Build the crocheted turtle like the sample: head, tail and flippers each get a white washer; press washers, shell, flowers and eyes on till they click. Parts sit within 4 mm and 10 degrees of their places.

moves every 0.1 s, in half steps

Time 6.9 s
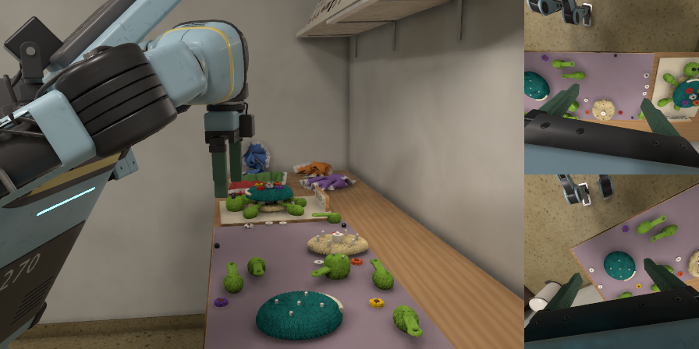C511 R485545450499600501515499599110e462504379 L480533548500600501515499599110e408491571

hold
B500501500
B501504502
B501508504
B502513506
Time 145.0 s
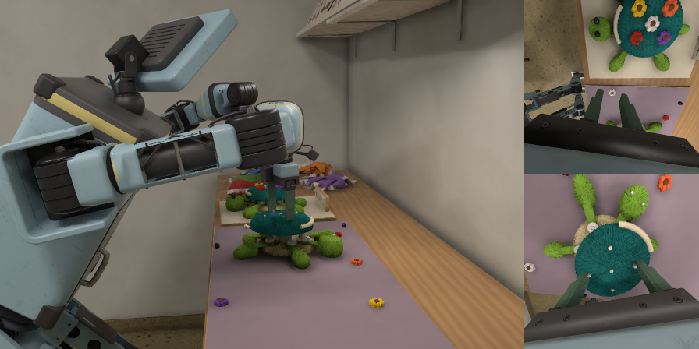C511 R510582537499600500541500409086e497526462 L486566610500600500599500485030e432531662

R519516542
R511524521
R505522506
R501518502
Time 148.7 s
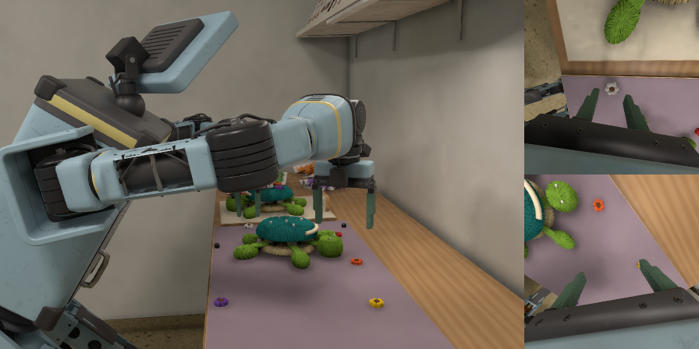C511 R541574484500600501592501460096e491528427 L487599591500600500599500485044e445541656

R552508395497462499500
R544512410497466499500e489504474
R529516438500476500500
R516516465500488500500
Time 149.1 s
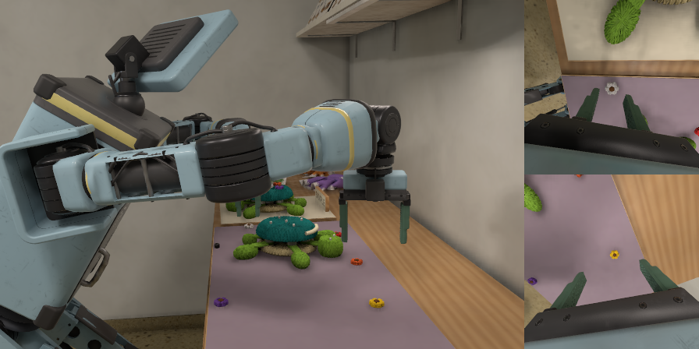C511 R550577465500600501599500483096e489530420 L487599591500600500599500485044e445540656

R506514486
R503504496499498498500
hold
hold
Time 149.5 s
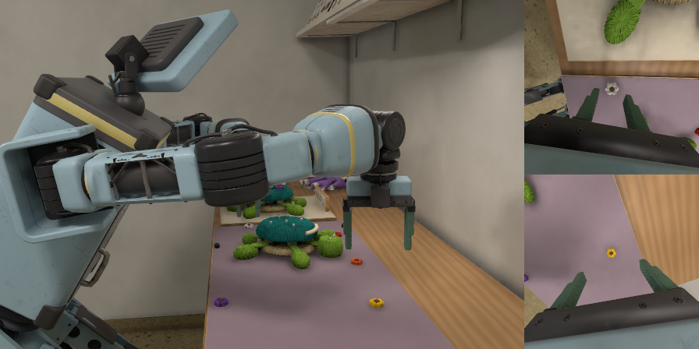C511 R551578463500600500599500485096e489531419 L487599591500600500599500485044e445540656

L500508500
L502520499
L502530499
L500534500
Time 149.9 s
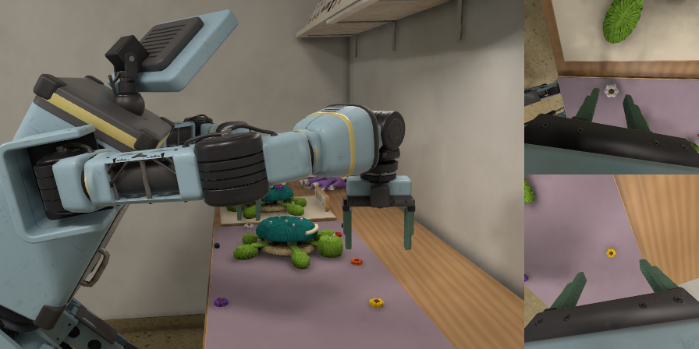C511 R551578463500600500599500485096e489531419 L488602591500600500599500485044e446542656

L500528500
L500518500502500499460
L500508500502500499460
L500502500500500500463
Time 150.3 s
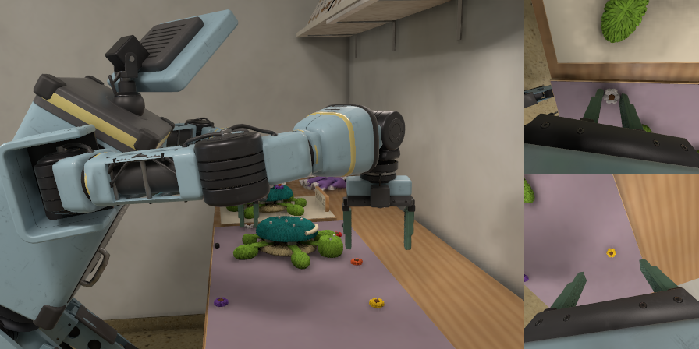C511 R551578463500600500599500485096e489531419 L487607591500600500599500485029e446544656

hold
L500498500
L500486500
L500470500
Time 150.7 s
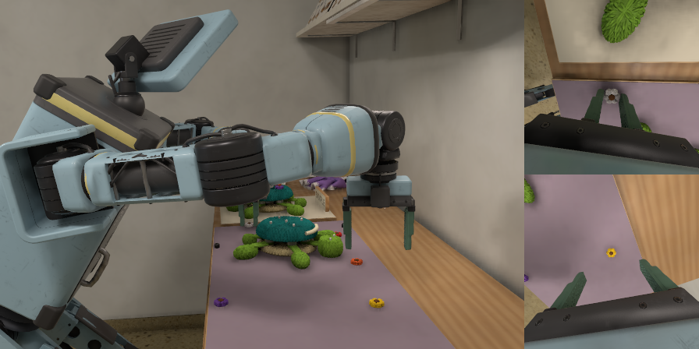C511 R551578463500600500599500485096e489531419 L488605591500600500599500485028e446543656

L500442500e500472500
L501416497500498500500e500460500
L507400483500496500500e515458490
L518400464500490500500e538456474
